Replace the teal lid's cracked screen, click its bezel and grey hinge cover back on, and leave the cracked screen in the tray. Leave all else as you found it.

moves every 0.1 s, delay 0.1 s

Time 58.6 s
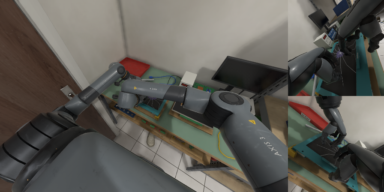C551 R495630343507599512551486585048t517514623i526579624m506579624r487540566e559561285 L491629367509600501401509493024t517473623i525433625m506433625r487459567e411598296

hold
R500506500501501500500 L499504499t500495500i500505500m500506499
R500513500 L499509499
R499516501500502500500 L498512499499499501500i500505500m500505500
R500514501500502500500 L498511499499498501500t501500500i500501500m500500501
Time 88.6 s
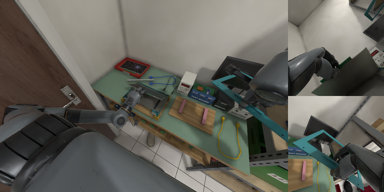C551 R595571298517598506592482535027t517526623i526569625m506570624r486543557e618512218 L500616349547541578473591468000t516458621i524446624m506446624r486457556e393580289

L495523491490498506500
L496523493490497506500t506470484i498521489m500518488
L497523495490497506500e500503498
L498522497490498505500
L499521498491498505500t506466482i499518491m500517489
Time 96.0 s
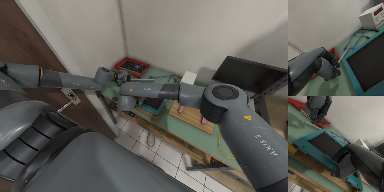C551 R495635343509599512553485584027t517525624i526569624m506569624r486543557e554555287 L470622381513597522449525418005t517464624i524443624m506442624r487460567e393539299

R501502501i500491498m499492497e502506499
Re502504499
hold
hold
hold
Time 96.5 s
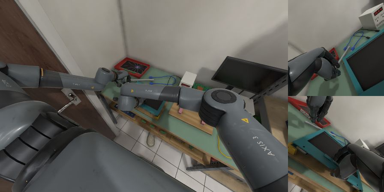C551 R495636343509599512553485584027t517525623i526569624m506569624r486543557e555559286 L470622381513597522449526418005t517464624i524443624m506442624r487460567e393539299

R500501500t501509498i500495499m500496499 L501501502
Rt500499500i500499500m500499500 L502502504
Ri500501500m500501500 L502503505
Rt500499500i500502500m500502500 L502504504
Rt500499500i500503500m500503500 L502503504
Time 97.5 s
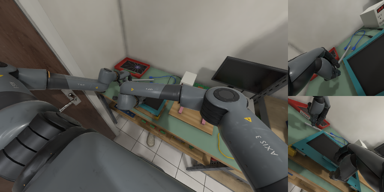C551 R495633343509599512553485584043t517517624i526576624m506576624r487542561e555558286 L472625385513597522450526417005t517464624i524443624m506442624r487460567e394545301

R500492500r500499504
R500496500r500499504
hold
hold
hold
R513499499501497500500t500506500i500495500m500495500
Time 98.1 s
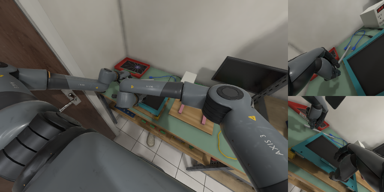C551 R495629343509599512553485584044t517516624i526577624m506576624r487540567e556556287 L472625385513597523450526417005t517464624i524443624m506442624r487460567e394545301

R527498499502494499500t500512500i499489500m500489500
R537497500503493499500t500512500i499489500m500488500
R539497500503493499500t500511500i499489500m500488500
R540496500502492499500t500505500i499495500m500499500
R538496500502492499500t501505499m500498499r500500499e541490488 L500500499
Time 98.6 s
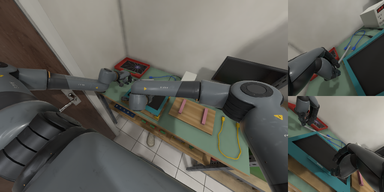C551 R509628343509598517544481588018t517529624i525565625m506563625r487540567e570551285 L472625385513597523450526417005t517464624i524443624m506442624r487460567e394545301

R539496500503493499500t500501500i500498500m500497500r500500499e538489487 L503502494
R539498499503493499500t500504500i500495500r500500501e535489485 L507504488500501499500
R536501499503493499500m500496500r500500501 L509506486
R530507499502494499500t501507498i500496499m500497499r500500499 L508507487500501499500
R518514500501496500500t500501500i500499500m500499500r500500499 L506509491
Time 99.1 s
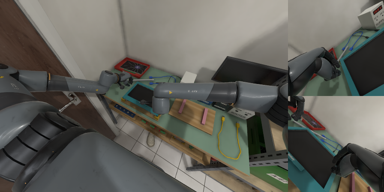C551 R531628343508597524530475592006t517535624i524558625m506559624r487540567e592544276 L475627381514596523449527418005t517464624i524443624m506442624r487460567e393547301

R507517501t500504499i500498499m500498499 L503511495500500499500
R501512501t501509497i500495498m500495498r500500497 L501512497
R499504500t500498501i500501501m500500501r500500501 L501511499
R500502499i500503501m500502501 L500508500
R501504499 L500506500
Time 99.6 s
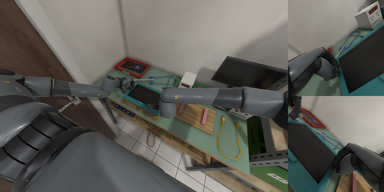C551 R535633344507597524527475593000t517541622i524555624m506555623r487540565e593547275 L476633378516596522449527418005t517464624i524443624m506442624r487460567e393552300

R500505500 L500506499
R500507500 L500508500
R500509501 L500510501
R501510502t500495501 L500511501t501503501
Rt500494501 L500511502t501504501
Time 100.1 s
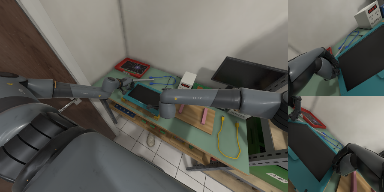C551 R534634344507597525528474593001t517540623i524558624m506558624r487540567e593548277 L477634379516596523449528418002t516461623i524443624m506442624r487460567e393554302

R501509503t500493502 Lt501506501
Rt500491502 Lt501507502
Rt500490503 Lt501508502
Rt501489503 Lt501509503
Rt501489503 Lt501509503
Rt501488503 Lt501510503
Rt501487503 Lt501510503
R501507503t501482503i500504500m500504500 L501509502t502511503
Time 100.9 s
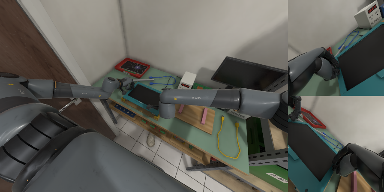C551 R534634344507597525528474593002t517540622i524558624m506558624r487540567e593548277 L476634379516596523449528418002t516461622i524443624m506442624r487460567e393555302

R501496503t501475503i501509500m500509500 L500498503
R497485502t501467501i501514500m500514500 L500486503500502500500t502511503
R484483500499503500500t501466498i502516500m500516500 L499476504502507498500t500509502
R470486499498506500500t499491498 L496473504504511498500t499498499
R460494499497507501500t499506499 L493480503503511498500t499493498
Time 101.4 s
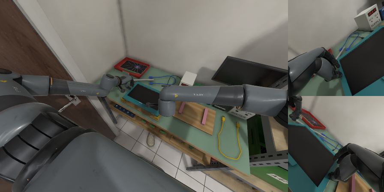C551 R530629343507597523530476592054t518504623i526575624m506574624r487540567e588546278 L476627379518596523444530423013t518472625i524443624m506442624r487460567e391548298

R456500501497508501500t499512500 L494490503502508498500
R456504501497508501500 L497497503501504499500t499496499
R458505501497508501500 L501500502500502500500
R458504500497508502500
R459505499497508502500
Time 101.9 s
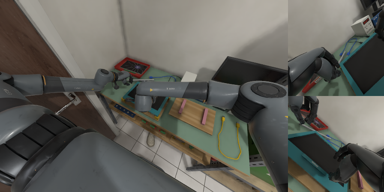C551 R509629344508598517543481588046t517515623i526578624m506578624r487540567e571551285 L475623380522595524437532430006t517465623i524443624m506442624r487460567e391549296

R469509499498506501500
R480513500499503500500
R491515501500501500500e487513499
R498514500e497513498 L501500500
R501509499e500507499
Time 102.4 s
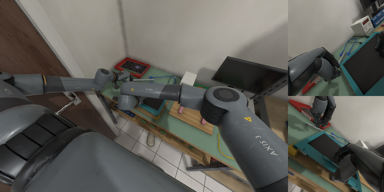C551 R495635344509599512552485584046t517515623i526578624m506578624r487540567e555558286 L475623380522595524437532430006t517465623i524443624m506442624r487460567e391549297

hold
Rt500500501
Rm500500501
Rm500500501
hold
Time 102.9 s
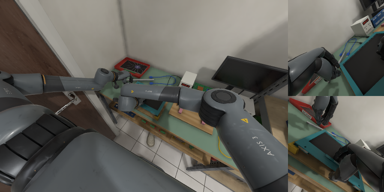C551 R495636344508599513552485584046t517515624i526578624m506578624r487540567e555559286 L475622381522595524437532430006t517465623i524443624m506442624r487460567e391548297

Rt500505500i500496501m500495501
Ri500496500m500495500
Rt500505500i500495500m500495500
Rt500504500i499494500m500494500
Rt500504500
Rt500504500i500495500m500495500
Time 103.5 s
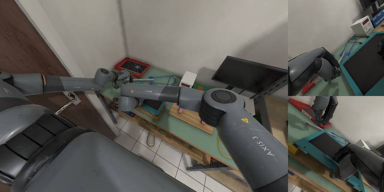C551 R495636344509599513551484584036t517521624i526573625m506575625r487540567e555559286 L475622381522595524437532430006t517465623i524443624m506442624r487460567e391548297

Rt499500500i499494500m500494500
Ri499494500m500494500
Ri499493500m500494500
R500503499i500498499m500494499
Rt500506499i500494498m500498499
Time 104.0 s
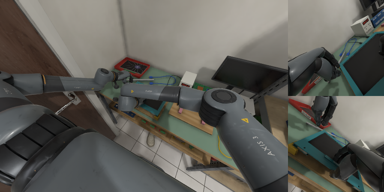C551 R495636344509599513552484584031t517521624i525569626m506568625r487540567e555559286 L475622381522595524437532430006t517465623i524443624m506442624r487460567e391548297

Rt501514497i499491498m500495498r500500498
Rt502520495i499489497m500492497r500500497
Rt502521495i499487497m500490497r500500497
R500502499r500500497
R500499499r500500497
R500497499r500500497
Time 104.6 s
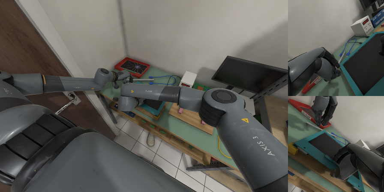C551 R495636344508599513552484584027t517524623i525568625m506568625r487540563e555559286 L475622381522595524437532430006t517465623i524443624m506442624r487460567e391548297

R500495500r500500497
R500494500
Rr500501497
hold
hold
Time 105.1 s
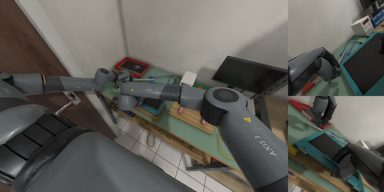C551 R495634344508599512552485584027t516524624i525567625m506567625r487541558e555558286 L475622380522595524437532430006t517465623i524443624m506442624r487460567e391548297

Rm500491496r500501499
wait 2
R500501499
R500503499
R500504500
R500504500
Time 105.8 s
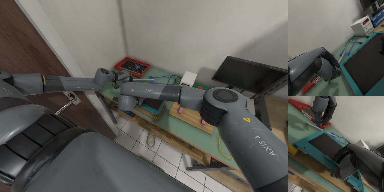C551 R495635344508599512552485584027t516523624i525567625m506567625r487542557e555558286 L475622380522595524437532430006t517465623i524443624m506442624r487460567e391548296

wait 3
Rt501511498i500494499m500496499
Rt500501500i500500501m500499500
Rt500499500i500501500m500501500
Rt500499500i500502500m500502500
Rt500498499i500502499m500502499
Rt500498500i500503500m500503500
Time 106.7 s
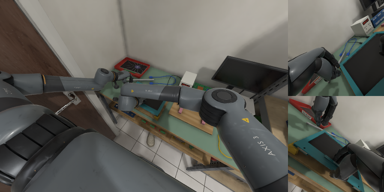C551 R495636344508599513551485584031t516521624i525568625m506569625r487542557e555559286 L475622381522595524437532430006t517465623i524443624m506442624r487460567e391548297

Rt500493500i501511499m500508500r500499504
Rt501496500i501511499r500498506
R501501500r500498506
Ri500501500r500499505
R500495500i500498500r500500504
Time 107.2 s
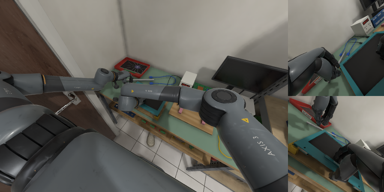C551 R495636344508599512551485584045t517516624i527580624m506576624r487540563e555559286 L475622380522595524437532430006t517465623i524443624m506442624r487460567e391548297

R500485500
R500484500i500498500
R500491499
Rt500501500
hold
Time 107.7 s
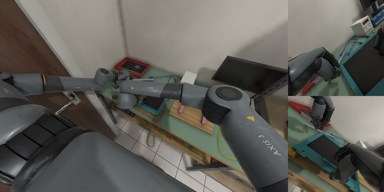C551 R495631344508599512552485584044t517516623i526577624m506577624r487540566e556556287 L475622380522595524437532430006t517465623i524443624m506442624r487460567e391548297

hold
R505489498t500505500i500496500m500495500 L501495506499496500500t500506500i501493500m500493500
R511478495500498500500 L502491514498491500500t500510500i501489500m500489500
R523478490499495501500t500504500i500496500m500495500 L502494521497487501500
R534484484499494501500t500504500i500496500m500496500e544485494 L500500524496485502500
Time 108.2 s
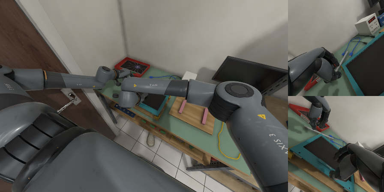C551 R500624341507599512548486586035t517521624i526573624m506572624r487540566e564551286 L475620386520595523445530422023t516473623i525433624m506433624r487460567e394544301

R541487481499493501500i500496500e549486489 L500503525495485503500
R541489481498492501500t500504499i500499500e550485485 L501505526493485502500
R534492484498493500500t499500500e540488485 L501505527492485502500
R525494487499495500500t500503500i500499500m500498500 L501504528492485502500
R514497493499497500500t501510498i500495499m500495498r500500498 L501504527493485502500
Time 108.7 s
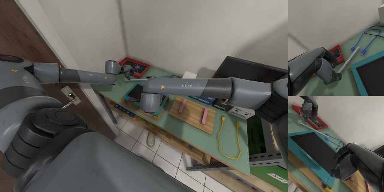C551 R517619333505599512538487592029t517524623i526570624m506569624r487540566e584545281 L474622399512598516467519408027t516475623i525432624m506431624r487460567e399546310

Rt500501500i500501500m500499500r500500501 L500506526495484503500
R500500500t500497501i500501501m500502501r500500501 L500509525498484504500
L499513523499483504500
L499520518500485504500
L500527513501489503500
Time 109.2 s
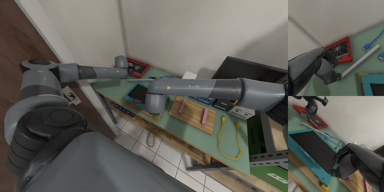C551 R519619332505599511536488592028t517525624i526570625m506569625r487540567e589544278 L474627412503599511495511401027t516475623i525432624m506431624r487460567e410555319

L500529507501493502500
L499525502
L499515500
L499506499501500500500
hold
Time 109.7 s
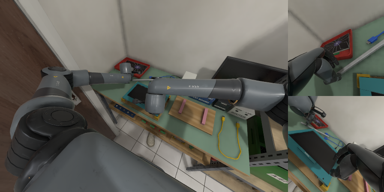C551 R519619332505599511536488592028t517525624i526570625m506569625r487540567e589544278 L474639415499599512503512401027t516475623i525432624m506431624r487460567e416565322

hold
hold
hold
L499506500
L498512500
L497515500
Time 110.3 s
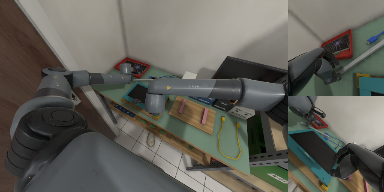C551 R519619332504599511536488592028t517525624i526570625m506569625r487540567e588544278 L474640415500599512503512401027t516475623i525432624m506431624r487460567e416565322

L496513501
L498508500
hold
hold
hold
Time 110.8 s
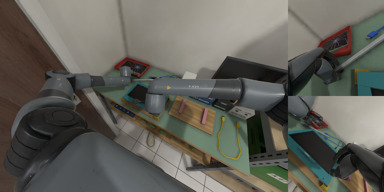C551 R519619332504599511536488592028t517525624i526570625m506569625r487540567e588544279 L473645415500599512503512401026t517474623i525432624m506431624r487460567e416568322

Lt500498500i500502500m500502500
Lt500496500i500504500m500504500
Lm500504500
Lt500496500i500504500m500504500
Lt500496500i500504500m500504500
Li500504500m500504500
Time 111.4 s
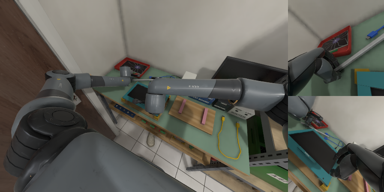C551 R519619332504599511536488592028t517525624i526570625m506569625r487540567e588544279 L473645415500599512503512401017t516470623i525437624m506437624r487460567e416568322

Lt500496500i500504500m500504500
Lt500496500i500504500m500504500
Lt500501500i500505500m500500501
Lt501496499i500502499m500501499
Lt501489496i500504498m500505497r500500498
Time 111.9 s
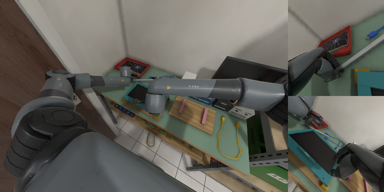C551 R519619332504599511536488592028t517525624i526570625m506569625r487540567e588544279 L473645415500599512503512401012t516469624i525441625m506440625r487460567e416568322

Lt502482494i500507497m500508496r500500497
L500498500t502482494r500500497
L500484500i499508497r500500497
L501468500r500500497
L501459495500501500500r500500497e489474499
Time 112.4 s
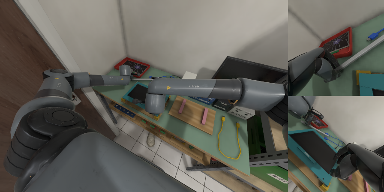C551 R519619332504599511536488592028t517525624i526570625m506569625r487540567e588544278 L473641415500599512503512401009t516466623i525441624m506441624r487460563e416567321

L501459487500503500500r500500497
L501470471500507500500
L501484455500512499500i499509497r500499497
L501494447499514499500
L501497445499514500500
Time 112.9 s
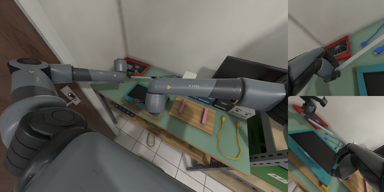C551 R519618332504599511536488592028t517525624i526570625m506569625r487540567e589544278 L473625397502599513487513402009t516466623i525441624m506441624r487459558e403550313

L502499445500514500500t502484495r500499499
R501500499500501500500 L503499445500515499500
R500498496500503500500 L503499445499516499500
R500496492500506499500 L502499445499515499500
R500495489501509499500 L502499445499515499500
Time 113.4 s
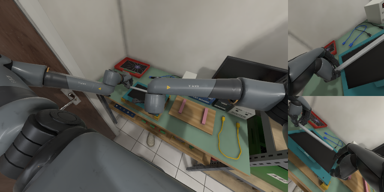C551 R519618330505599511539488591028t517525624i526570625m506569625r487540567e588544278 L474624371505599513464514408009t516466623i525441624m506441624r487458557e395538302

R500495488501510499500 L502502449499514499500
R500496490500508500500 L501511464499510500500
R500498493499505500500 L501518481499505500500
R500499497 L501515493
R500500499500501500500 L500507499499501500500
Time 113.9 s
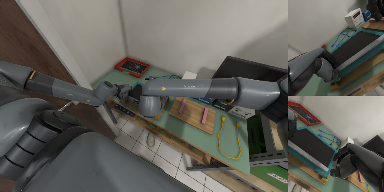C551 R519616325507599510551487585028t517525624i526570625m506569625r487540567e586543280 L476629352508599511448514416009t516466623i525441624m506441624r487458557e394531297

L499501500
R500500499
hold
hold
hold
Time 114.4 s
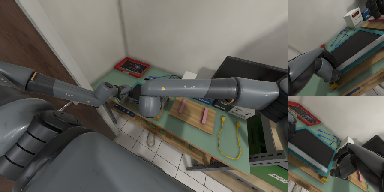C551 R519616325507599511552487585028t517525624i526570625m506569625r487540567e585544280 L475629352508599511448513416009t516466623i525441624m506441624r487458557e394531297

R495512503 L500502499499500499500
R489525505 L499505497
R487530505 L499506497
R489529504 L499505498500500499500
R494523502
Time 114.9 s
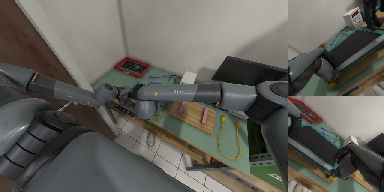C551 R515626327507599510552487585028t517525624i526570625m506569625r487540567e580548282 L475631351509599510448513416009t516466623i525441624m506441624r487458557e394532297

R498516501 L500501499
R500508499
R501503499
hold
hold
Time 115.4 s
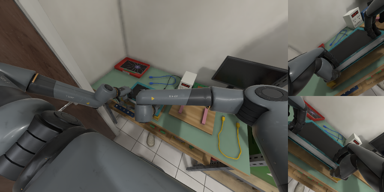C551 R514632328507599511552487585028t517525624i526570625m506569625r487540567e577553283 L475632350509599510448513416009t516466623i525441624m506441624r487458557e394532297

Rt500504500i500496500m500497500
R500499500t500506500i499494500m500495500
Rt500506500i499493500m500494500
Rt500505500i499493500m500494500
Rt500505500i499493500m500494500
Rt500505500i499493500m500494500
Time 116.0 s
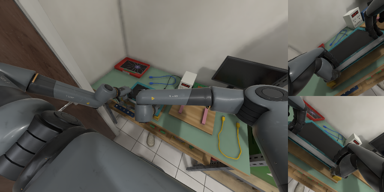C551 R514632328507599511552487585015t517531624i525562625m506563625r487540567e577553283 L475632350509599510448513416009t516466623i525441624m506441624r487458557e394532297

Rt500500499i500498499m500494499
Rt500506498i500495498m500498498
Rt501515495i499493497m500496497r500500497
Rt502521493i499491497m500494497
Rt502521493i499490496m500493496r500500497
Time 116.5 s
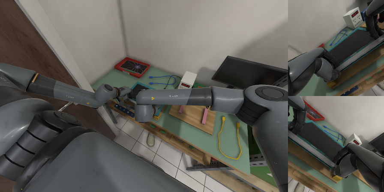C551 R514632328507599511552487585009t517533624i525558625m506559624r487540565e577553283 L475632350509599510448513416009t516466623i525441624m506441624r487458557e394532297

Rr500500497
Ri499489496m500492496r500500497
Rt502519494m500492497r500500497
hold
Rr500500497 L500500500
